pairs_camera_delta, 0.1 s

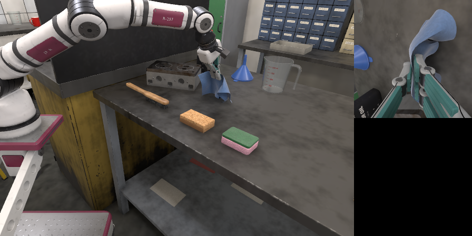R 164 -179 921, 34 59 73, -65 71 -27, 2. Camera 1281, 1 -86 -50

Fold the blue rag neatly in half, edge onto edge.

grip=+2
